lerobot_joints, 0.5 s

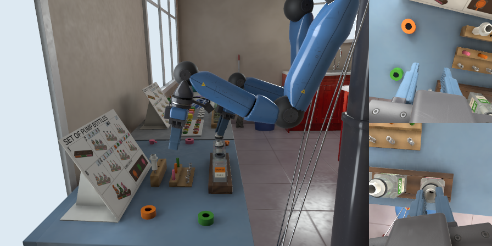R joints -19 -13 123 -1 -90 4, 407 -105 150, 33 9 -94, 26 -97 -1, 19. L joints 0 15 104 0 -107 0, 553 216 210, 21 0 -98, 0 -100 0, 40. Torso joints 831. Base. Camera 416 1052 499, 12 -96 -26, -99 -11 -5
{"right_j1.pos": -19.5, "right_j2.pos": -12.6, "right_j3.pos": 123.1, "right_j4.pos": -1.2, "right_j5.pos": -90.4, "right_j6.pos": 4.5, "right_grip.pos": 21, "left_j1.pos": 0.1, "left_j2.pos": 15.3, "left_j3.pos": 104.1, "left_j4.pos": 0.2, "left_j5.pos": -107.3, "left_j6.pos": 0.1, "left_grip.pos": 43, "t1.pos": 830.7, "forward.pos": 0.0, "left.pos": 0.0, "turn_left.pos": 0.0}

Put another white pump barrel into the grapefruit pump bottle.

{"right_j1.pos": -19.5, "right_j2.pos": -12.7, "right_j3.pos": 122.4, "right_j4.pos": -1.2, "right_j5.pos": -89.6, "right_j6.pos": 4.5, "right_grip.pos": 33, "left_j1.pos": 0.1, "left_j2.pos": 15.3, "left_j3.pos": 104.0, "left_j4.pos": 0.2, "left_j5.pos": -107.3, "left_j6.pos": 0.1, "left_grip.pos": 43, "t1.pos": 830.7, "forward.pos": 0.1, "left.pos": 0.0, "turn_left.pos": 0.0}
